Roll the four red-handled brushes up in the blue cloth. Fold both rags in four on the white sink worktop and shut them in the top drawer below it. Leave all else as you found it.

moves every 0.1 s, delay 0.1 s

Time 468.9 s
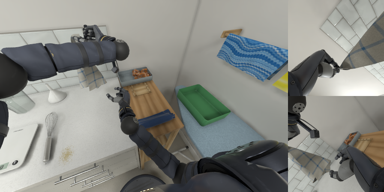C546 R459593346415507553553500585026t515518624i515575626m506544574r490540566l478539560e541635263 L427535370401488494506503400000t513459624i517449625m506455563r490457556l478458551e426528290 E480546

L498496499501495486500
L498496498502495486500
L498496498502495486500
L497496498502495486500
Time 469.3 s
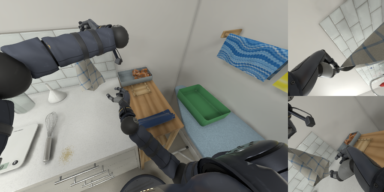C546 R459593346415507553553500585026t515518624i515575626m506544574r490540566l478539560e541634263 L426534369402512485515503401000t513459624i517449625m506455563r490457556l478458551e428528290 E480546

L497496498502495487500
L498497499501496488500
L498497499501496489500
L498497499501496490500
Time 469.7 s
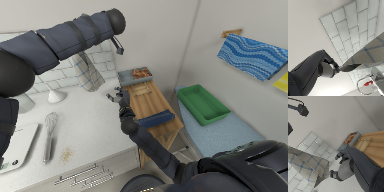C546 R459593346415507553553500585026t515518624i515575626m506544574r490540566l478539560e541634263 L425533369407530479522502403000t513459624i517449625m506455563r490457556l478458551e430528291 E480546

L498497498501497491500
L498498498501497491500
L498498499501497492500
hold
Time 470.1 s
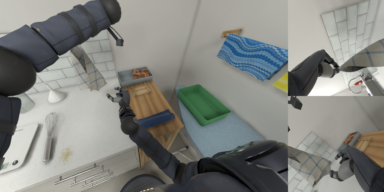C546 R459593346415507553553500585026t515518624i515575626m506544574r490540566l478539560e542634263 L424533368412542476527500404000t513459624i517449625m506455563r490457556l478458551e431527291 E480546

hold
hold
hold
hold
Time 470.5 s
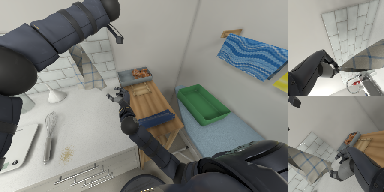C546 R459593346415507553553500585026t515518624i515575626m506544574r490540566l478539560e541634263 L424533368413543475527500404000t513459624i517449625m506455563r490457556l478458551e432527291 E480546

hold
hold
hold
hold
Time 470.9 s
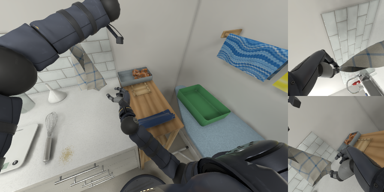C546 R459593346415507553553500585026t515518624i515575626m506544574r490540566l478539560e541634263 L424533368413543475527500404000t513459625i517449625m506455563r490457556l478458551e432527291 E480546

hold
hold
hold
hold
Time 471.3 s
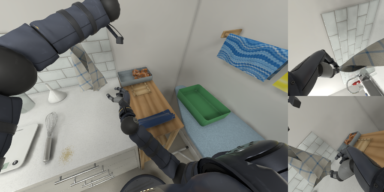C546 R459593346415507553553500585026t515518624i515575626m506544574r490540566l478539560e542634263 L424533368413543475527500404000t513459625i517449625m506455563r490457556l478458551e432527291 E480546

hold
hold
hold
hold
